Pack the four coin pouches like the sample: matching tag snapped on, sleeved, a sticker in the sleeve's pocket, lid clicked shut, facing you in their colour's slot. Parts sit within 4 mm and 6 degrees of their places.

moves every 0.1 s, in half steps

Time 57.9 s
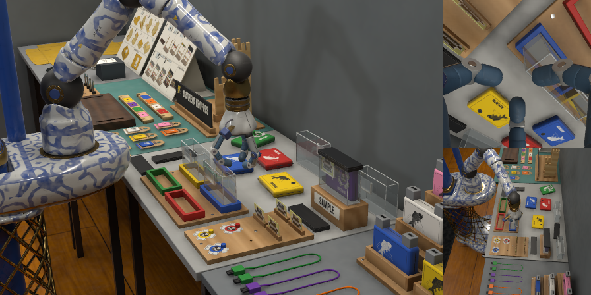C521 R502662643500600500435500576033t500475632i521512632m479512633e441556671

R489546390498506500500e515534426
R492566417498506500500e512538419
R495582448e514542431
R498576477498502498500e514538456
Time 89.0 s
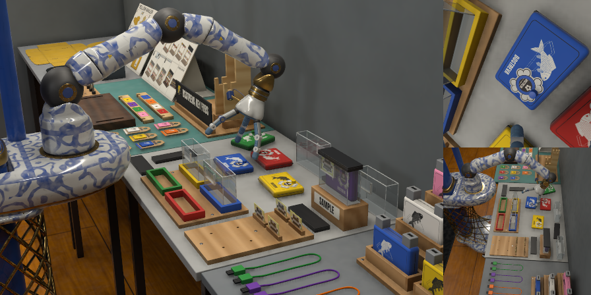C521 R500676723453587484582550528142t500412643i575544644m424544644e457587718

R500520498500502500500
R502528498
R502530500
R500526500500500500500
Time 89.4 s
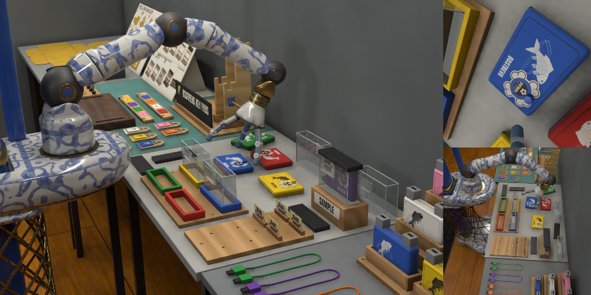C521 R500681723452587485582550527142t500412643i576544644m424544644e459591718

R500522500
R500516500
R500512500
hold
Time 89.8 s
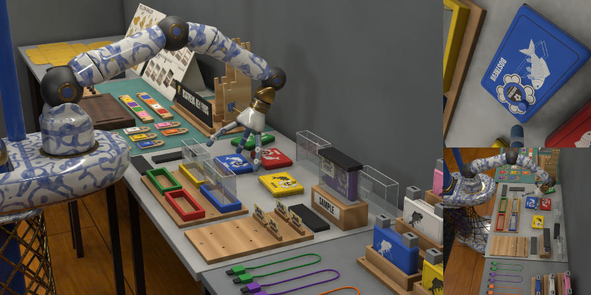C521 R500686723452587485582550527142t500412643i576544644m424544644e459593718

R500502500
hold
hold
R500500500t500504502i498499501m502499501
R500502500t500509504i493496503m507496503
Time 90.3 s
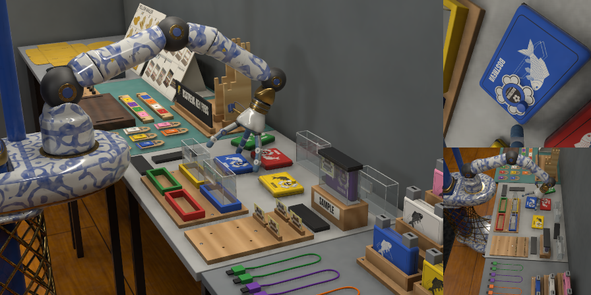C521 R500686723452587485582550527142t500414644i575543644m425543644e459593718

R500504500t500513503i489493503m511494503
hold
R500502500t500505500i492495501m509495501
Ri500501501m501500501
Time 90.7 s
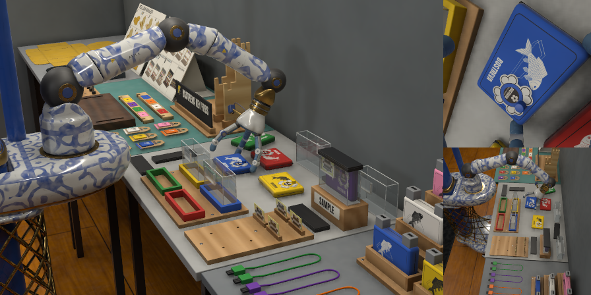C521 R500687723452587485582550527137t500426647i568537646m432538646e460594718

R498504500t500502500m500501501
Rt500508500
R500504500t500509500
Rt500499501i496498502m505498502
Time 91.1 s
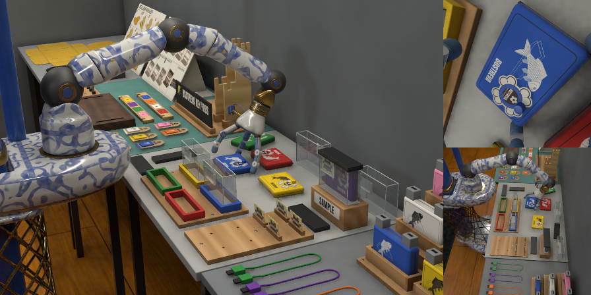C521 R500688723452587485582550527134t500433647i569539647m431539646e460594718

R500502500t500495501i495498502m506498502
Ri495498501
R498494498t500498500
R496484497i496499501
R492474499
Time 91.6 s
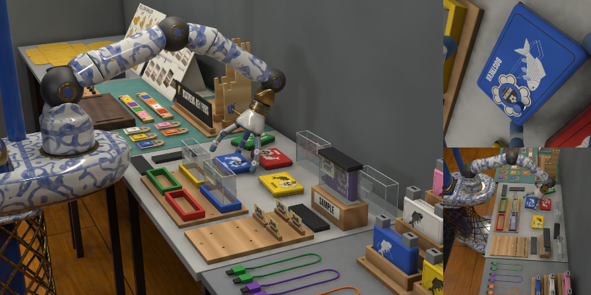C521 R500686722452587485582550527136t500427648i568538647m432538647e459593718

R488470498
R483464495
R477458492
R470458488
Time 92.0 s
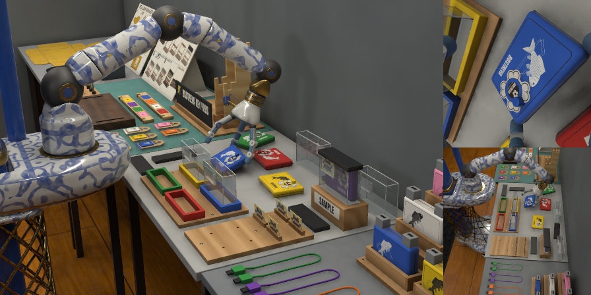C521 R496678722453587485583550527136t500427648i568538647m433538647e456584718

R464462487
R462468487e469456505
R459474489
R465482490
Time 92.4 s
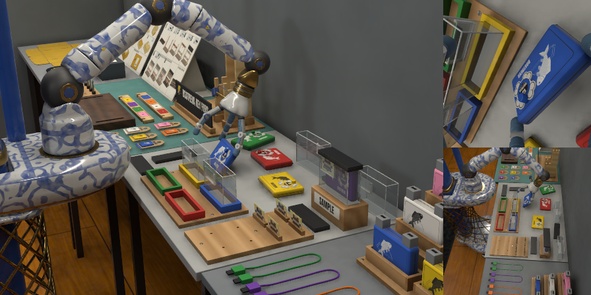C521 R487671719453587485583550527134t500427648i567538648m434537648e449574718

R473490491
R485494493
hold
R500500500
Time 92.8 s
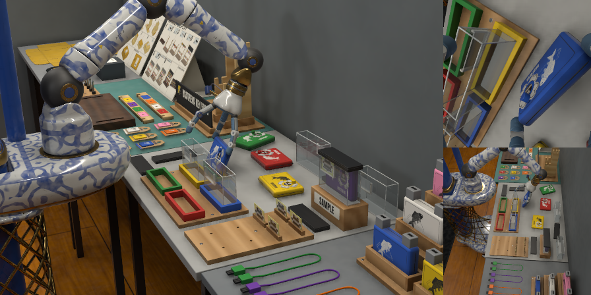C521 R483670717453587485582550527134t500427648i567538648m435537648e446570718

hold
hold
hold
hold
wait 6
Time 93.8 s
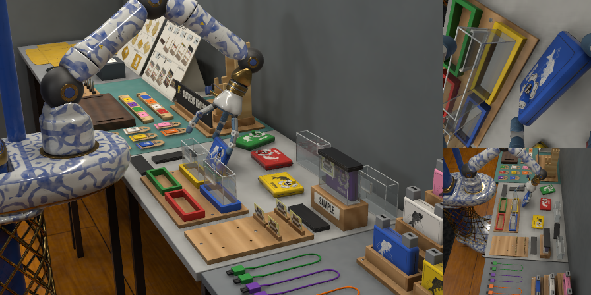C521 R483670717452587485582550527134t500427648i567538648m435537648e446570718

R500496500
R500490500
R500484500
R500478500
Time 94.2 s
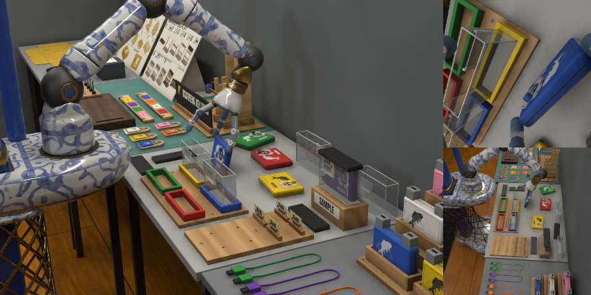C521 R484668717452587485582550527134t500427648i567538648m435538648e446569718

R500466498
R499452494
R498436487500500498500
R498422477501498496500
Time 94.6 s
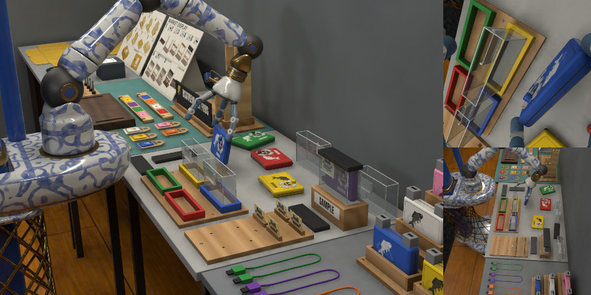C521 R483658716453587485583549527134t500427648i567538648m435537648e442564715

R497416461503498492500
R496418442506498491500
R494428422508498487500
R495442406509498485500
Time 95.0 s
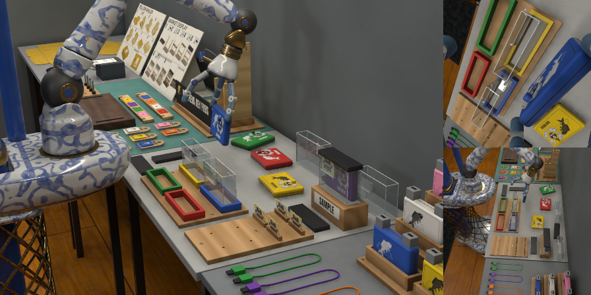C521 R483640704461591488586541531134t500427648i566538648m435537648e432552706

R493460393509496481500
R492476385510496479500
R490492384510496479500
R492504387508496479500
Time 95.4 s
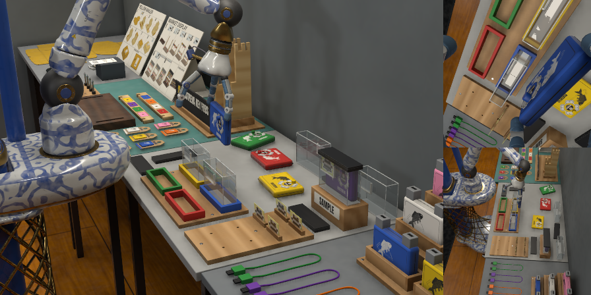C521 R481635679475597496590525536134t500427648i566538648m435537648e422543693

R494514399507496481500
R495518414507496485500
R496520430504498487500
R495522446502498490500
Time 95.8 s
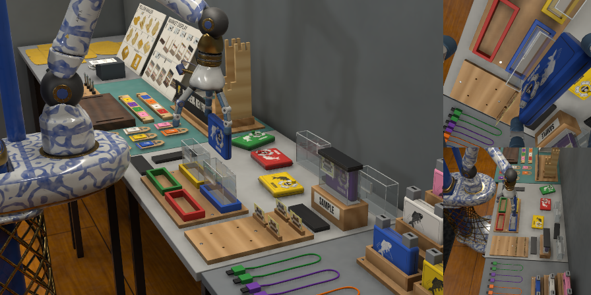C521 R481638659488599501591511539134t500427648i566538648m435537648e420542685

R496520465501500494500
R499516482501500496500
hold
R500500498
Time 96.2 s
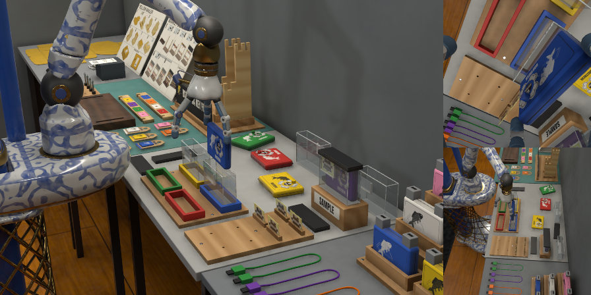C521 R480642654491600502591508540134t500427648i566538648m435537648e421542684

hold
R500500500
hold
hold
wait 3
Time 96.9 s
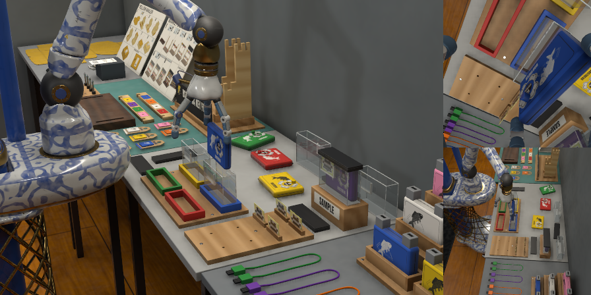C521 R480642654491600501591508540134t500427648i566538648m435537648e421542684

hold
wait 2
R498504500500502498500
R496510499501502496500
R496514499
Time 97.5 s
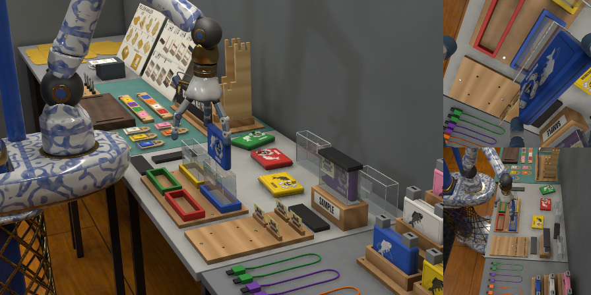C521 R480643654492600502592506539134t500427648i566538648m435537648e420542684

R500516500500500498500
R503510496
R503506496
R501514504496500497500
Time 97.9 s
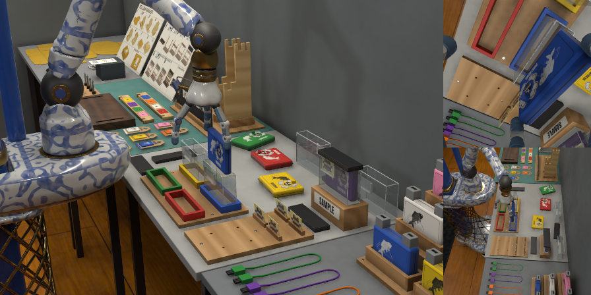C521 R480646653493600502592506539134t500427648i566538648m435537648e422542683

R500526510491500496500
R501534508492500499500
R503538505496500501500
R506544503e532516512
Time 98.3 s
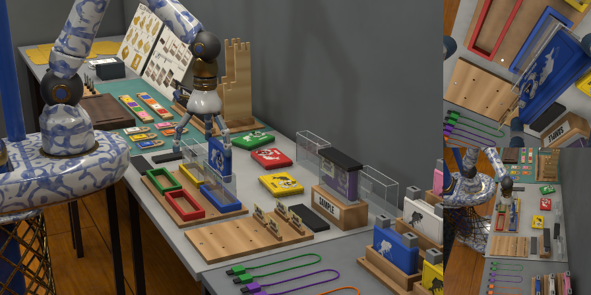C521 R481653655494600497592507538134t500427648i566538648m435537648e424544685

R506544503500500502500
R502538500
R500528498
R500520500
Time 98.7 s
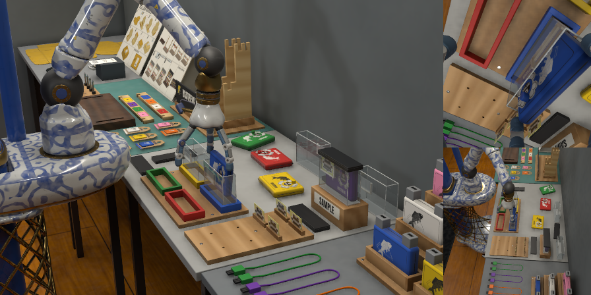C521 R481662655493600497592508538134t500427648i566538648m435537648e431547686

R498514502
R496508499501500494500
R494502497501500492500
R504496501499500504500
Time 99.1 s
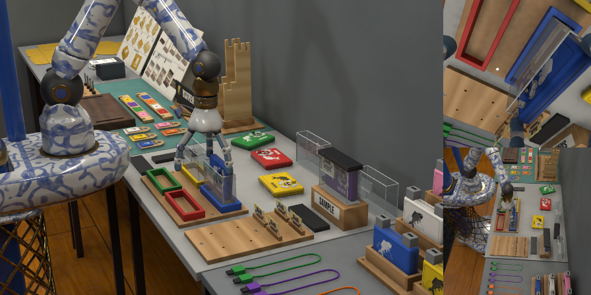C521 R481664655496600497592505538134t500427648i566538648m435537648e430547686

R517492507496500513500
R515494507496500511500
R504498503497500504500
hold
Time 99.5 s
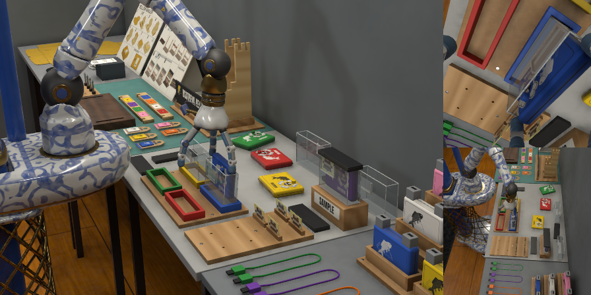C521 R483663656489599495592512538134t500427648i566538648m435537648e434549688

hold
hold
hold
hold
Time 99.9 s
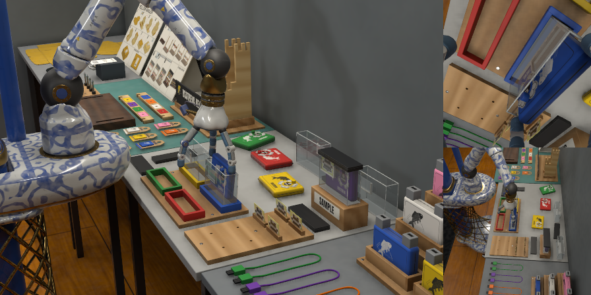C521 R483663656489599494592512538134t500427648i566538648m435537648e434549688

hold
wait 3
R498498500
Rt500498500i499500500m501500500
R496498497t500493499i503502499m496502499
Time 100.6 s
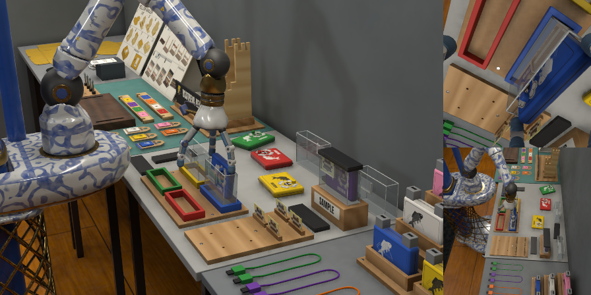C521 R482663656489599494592512538134t500427648i566538648m435537648e433549688

R496498497t500490498i506504498m493504498
Rt500491498i507504498m493505498
Rm495503498
Ri502502499
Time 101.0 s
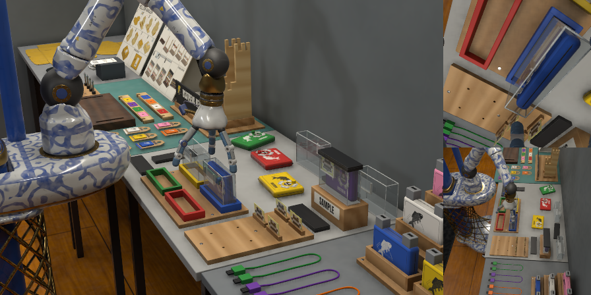C521 R482663655489599494592512538142t500416645i573542646m427542646e433549688

hold
R500498502
R501484508t500497498i503502498m497502498
R504472523500500502500
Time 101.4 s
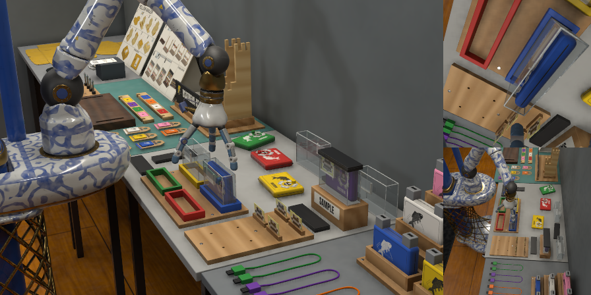C521 R482660657489599494592512538142t500414644i575543644m425543644e432548688

R510474557499502504500
R516484590499502508500
R519494611498502510500
R520502617496502509500
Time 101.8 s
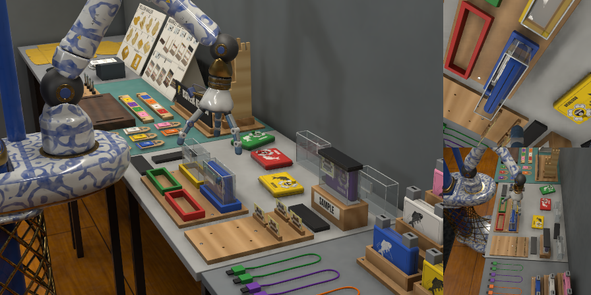C521 R486657678483598493591518536142t500412643i576544643m424544643e431548695

R519508619496502509500
R519512621499504508500
R519516619499504508500
R519520619498502510500e526542560
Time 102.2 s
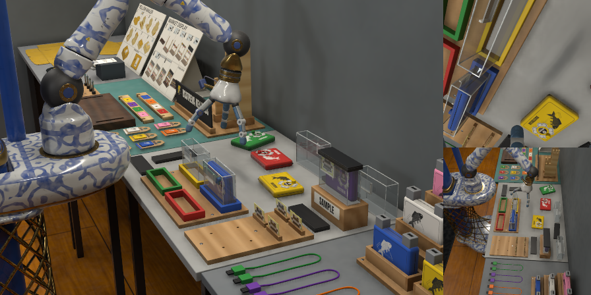C521 R490660705476597491591526533142t500412643i576544643m424544643e435554707

R521522620498502510500e528550560
R520524617499502508500e529554554
R520530617499502508500e529560552
R520534615499502508500e532570550
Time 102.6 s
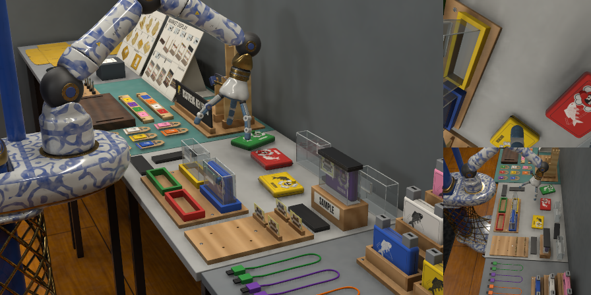C521 R493665728470595489589532532142t500412643i576544643m424544643e442567720

R519540609499504508500
R517544597499504506500
R512544567
R507538538502500500500
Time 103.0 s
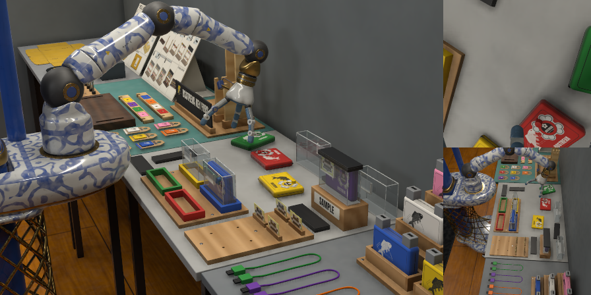C521 R496674749465593487588537529142t500412643i576544643m424544643e449584729

R503522515502500500500
hold
hold
hold
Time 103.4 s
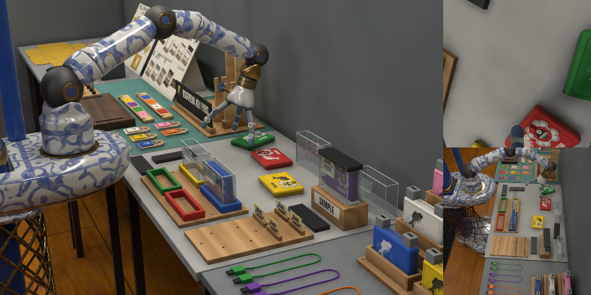C521 R497677751465593488588537529142t500412643i576544643m424544643e450587730

hold
hold
B500494500
B501485500
B502474500
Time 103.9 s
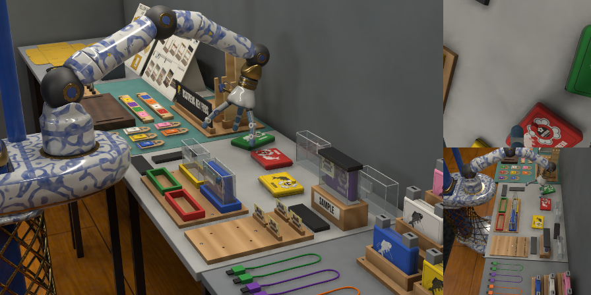C521 R498677748465593488588537529142t500412643i576544643m424544643e451587727

B502465500
B503457500
B504450500
B504444500
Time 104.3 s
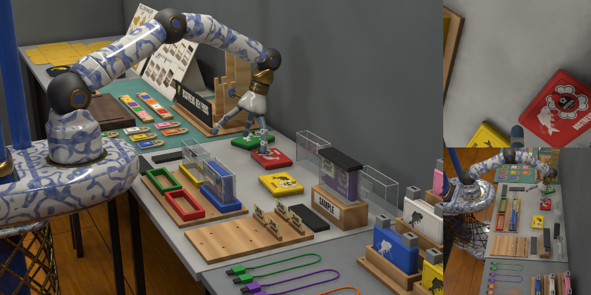C521 R506677731465593488588537529142t500412643i576544643m424544643e460587711

B504441499
B504439499
B504440500
B504443500
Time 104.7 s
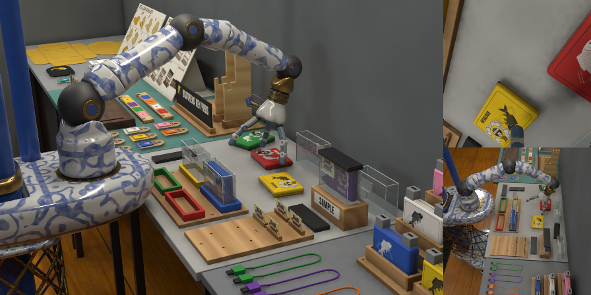C521 R519677707465593488588537529142t500412643i576544643m424544643e472587686

B503447500
B503452500
B503460500
B502469500
